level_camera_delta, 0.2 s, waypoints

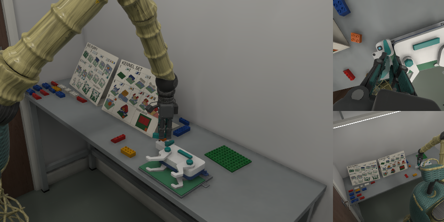R 14 661 1177, 0 100 0, 15 0 -99, 18. Base. Camera 781, 1 43 90, 100 -3 0

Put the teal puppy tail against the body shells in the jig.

R545492470500497500493 B500500500
